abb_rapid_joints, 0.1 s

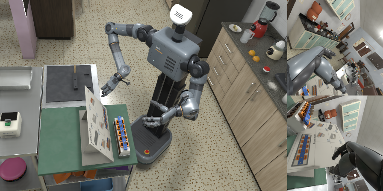R joints 8 73 -65 130 -49 -62 74, 457 -205 1050, 63 -34 -70, 75 48 45, 12, tips 16 26 124, 25 66 125, 6 44 74, -13 40 66. L joints 15 20 18 135 54 -76 80, 555 217 1364, 34 -93 -16, -92 -36 14, 96, tips 17 13 122, 29 -106 123, 6 -107 125, -18 -107 121. Torso joints 824. Base. Camera 1258 572 2351, -58 -33 -75, -65 74 17
T_ROB_R: MoveAbsJ [7.7,73.0,-64.5,130.1,-48.6,-61.6,74.4], vmax, fine, tool0;
T_ROB_R: g_MoveTo 12.0;
T_ROB_R: Set_thumb [16.5,26.4,123.8];
T_ROB_R: Set_index [25.3,66.3,124.9];
T_ROB_R: Set_middle [5.6,43.5,74.4];
T_ROB_R: Set_ring [-13.1,40.1,66.4];
T_ROB_L: MoveAbsJ [15.0,19.6,17.8,135.2,53.8,-76.2,80.3], vmax, fine, tool0;
T_ROB_L: g_MoveTo 96.0;
T_ROB_L: Set_thumb [16.8,12.6,122.0];
T_ROB_L: Set_index [29.1,-106.0,123.5];
T_ROB_L: Set_middle [5.6,-106.9,124.6];
T_ROB_L: Set_ring [-18.0,-107.0,121.0];
Set_torso [824.1];
Set_base [0.0,0.0,0.0];

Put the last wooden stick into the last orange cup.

T_ROB_R: MoveAbsJ [2.5,85.2,-61.2,130.4,-54.0,-57.0,87.6], vmax, fine, tool0;
T_ROB_R: g_MoveTo 12.4;
T_ROB_R: Set_thumb [16.5,26.2,123.9];
T_ROB_R: Set_middle [5.6,43.5,74.5];
T_ROB_R: Set_ring [-13.3,40.0,66.6];
Set_base [0.1,-0.2,0.0];
